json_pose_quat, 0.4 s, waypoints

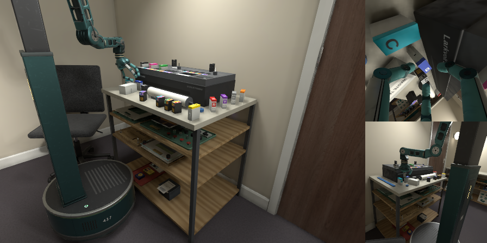R 413 110 874, 47 -46 -75, 54 -53 66, 52, tips 0 -34 153, 30 17 152, -30 17 152. Base. Camera -183 -1149 1107, 58 71 -38, 78 -63 2
{"arm": {"position": [0.413, 0.110, 0.874], "rotation": [0.324, 0.864, 0.360, 0.134], "gripper": 0.052, "thumb": [0.000, -0.034, 0.153], "index": [0.030, 0.017, 0.152], "middle": [-0.030, 0.017, 0.152]}, "base": [0.000, 0.000, 0.000]}

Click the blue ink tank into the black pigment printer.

{"arm": {"position": [0.413, 0.110, 0.834], "rotation": [0.323, 0.864, 0.361, 0.135], "gripper": 0.053, "thumb": [0.000, -0.035, 0.153]}}
